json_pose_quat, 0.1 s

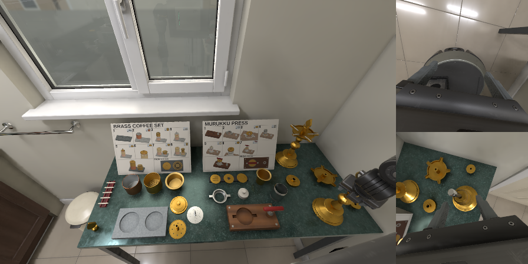R 281 -681 997, 16 -44 -88, -94 -35 0, 64. L 15 312 524, 11 -2 -99, 97 -21 11, 110. Base. Camera 131 -19 1624, 71 -16 -69, -22 -98 0
{"right": {"position": [0.281, -0.681, 0.997], "rotation": [0.139, 0.797, -0.554, 0.197], "gripper": 0.064}, "left": {"position": [0.015, 0.312, 0.524], "rotation": [0.044, 0.778, 0.626, 0.035], "gripper": 0.110}, "base": [0.000, 0.000, 0.000]}

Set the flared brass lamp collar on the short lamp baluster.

{"right": {"position": [0.285, -0.692, 1.032], "rotation": [0.142, 0.806, -0.534, 0.211]}, "left": {"position": [0.015, 0.312, 0.523]}}
